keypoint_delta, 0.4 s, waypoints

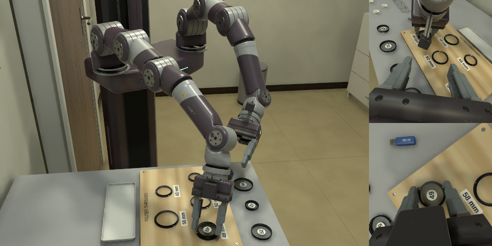R 56 675 699, -16 86 -48, -94 1 33, 51. L 135 601 895, -43 48 -76, -87 0 49, 68. Camera 1491, 0 48 88, 100 0 0

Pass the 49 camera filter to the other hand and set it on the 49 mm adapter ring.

R500500501509501497491501504 L500500500500499501500499501
